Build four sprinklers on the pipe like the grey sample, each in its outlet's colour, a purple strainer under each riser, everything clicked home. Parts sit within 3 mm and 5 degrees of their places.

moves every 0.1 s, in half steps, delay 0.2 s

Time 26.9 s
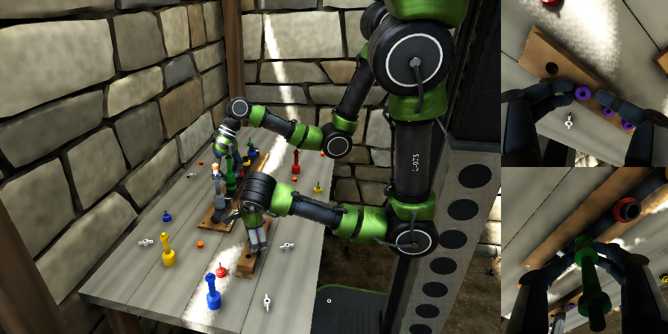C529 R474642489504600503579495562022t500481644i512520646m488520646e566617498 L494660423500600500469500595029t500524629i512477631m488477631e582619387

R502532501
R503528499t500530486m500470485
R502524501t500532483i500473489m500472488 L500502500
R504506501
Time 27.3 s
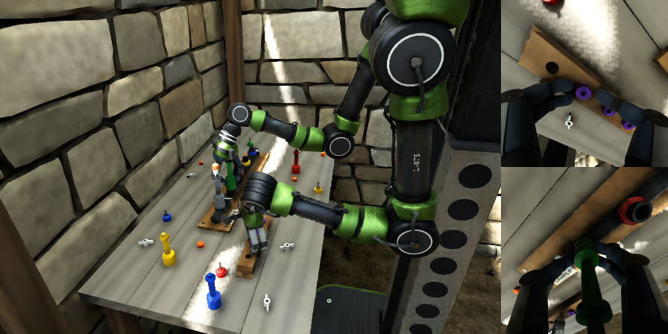C529 R474646489503600503579495562022t500481644i512520646m488520646e568617498 L494660423500600500469500595030t500524629i512477631m488477631e582619387

R504490501 L497502501500500500500
R504486501
hold
Lt500502502
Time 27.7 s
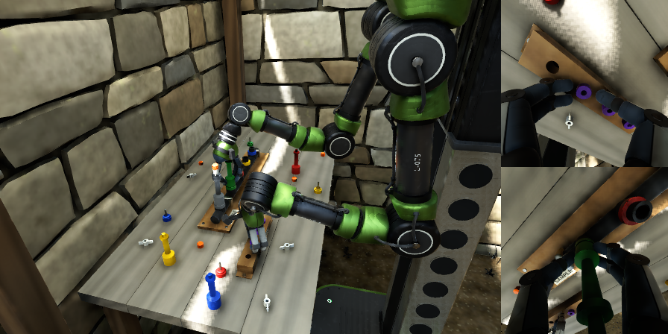C529 R474646489504600503579495562022t500481644i512520646m488521646e568617498 L494660423500600500469500595029t500524629i512477631m488477631e582619387

hold
hold
hold
R502488501
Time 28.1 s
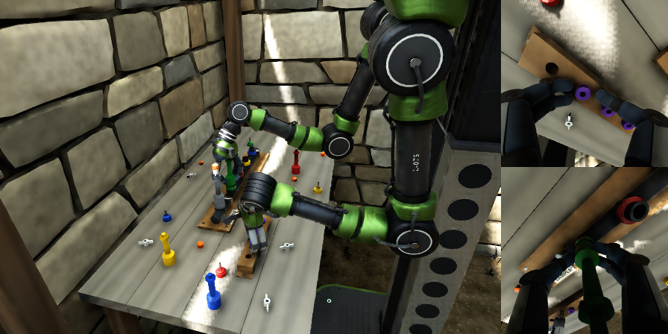C529 R474645489504600503579495562022t500481644i512520646m488521646e567617498 L494660423500600500469500595029t500523629i512477631m488477631e582619387

R502478501 Lt500502502
R502466501 Lt500503502
R502460501
R502460501
R503466499 Lt500503501
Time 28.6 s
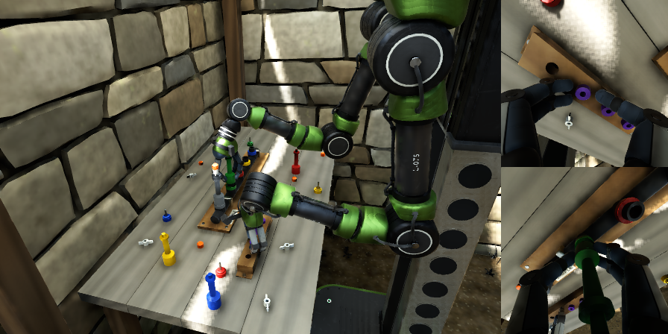C529 R474642489504600503579495562022t500481643i512520646m488521646e566617498 L494660423500600500469500595029t500523630i512477631m488477631e582619387

R503480499
hold
hold
hold
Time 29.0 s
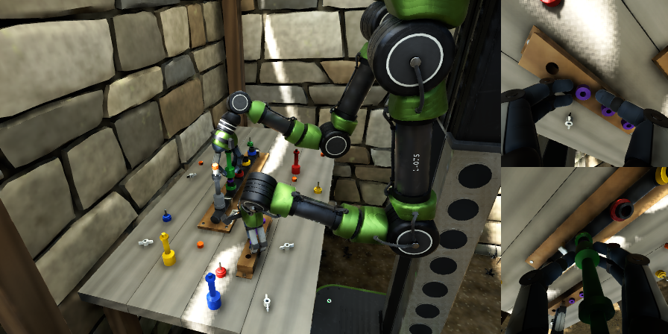C529 R474637489504600503579495562022t500481643i512520646m488521646e565616498 L494660423500600500469500595029t500524629i512477631m488477631e582619387

R500508500 Lt500503502
R497520501
R499528502 Lt500504502
R500530500
R502534501
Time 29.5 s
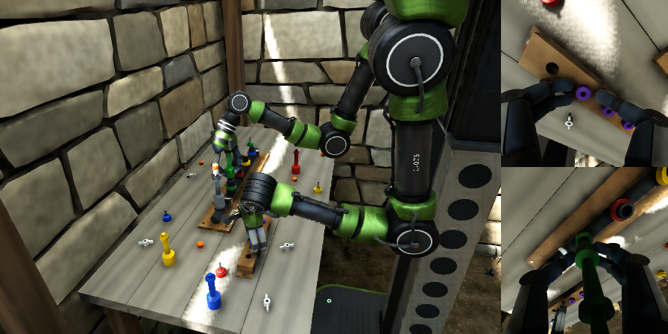C529 R474637489504600503579495562022t500481643i512520646m488521646e565616498 L494660423500600500469500595029t500524629i512477631m488477631e582619387

R502538501
R502542501
R502540501i500472487m500471487
R502538501
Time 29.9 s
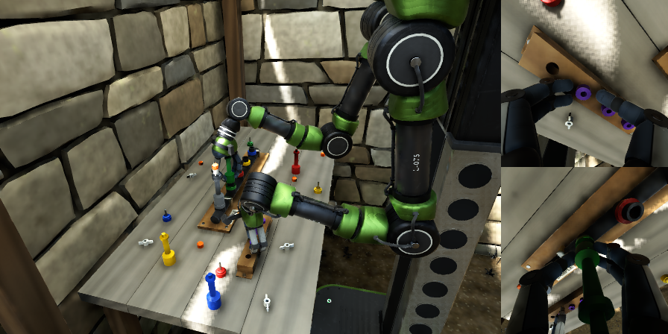C529 R474643489504600503579495562022t500481643i512520646m488521646e566617498 L494660423500600500469500595030t500524630i512477631m488477631e582619387

R502538501
R502538501
R501534503 Lt500502501
R501512503 Lt500501500
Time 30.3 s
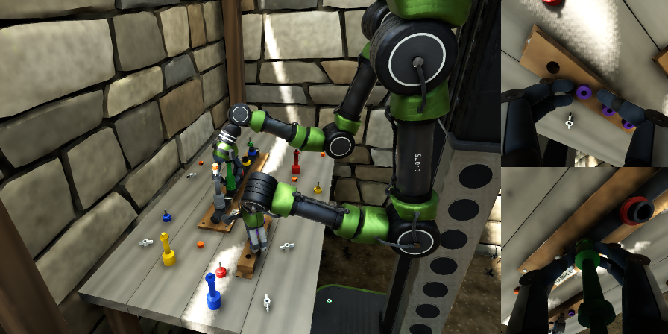C529 R474647489503600503579495562022t500482643i512521646m488522646e568617498 L494660422500600500469500595031t500526630i512477631m488477631e582619387

R501494503
R501490503
Lt500501501
Lt500501501
